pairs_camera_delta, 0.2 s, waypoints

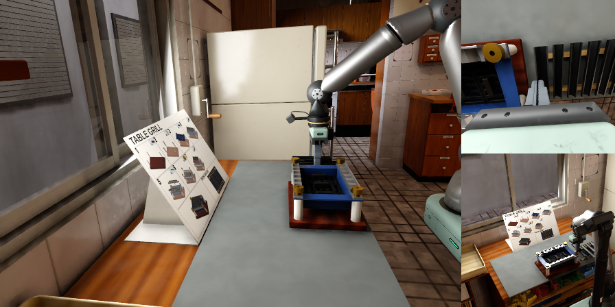R 285 27 989, 5 96 29, 17 -29 94, 2. Base. Camera 410, -5 -96 -29

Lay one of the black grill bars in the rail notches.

position x=-1 y=-27 z=-8 rotation rx=+0.0 ry=+0.0 rz=-0.1 grip=-1 | base forward=+0 left=+0 turn_left=+0.0
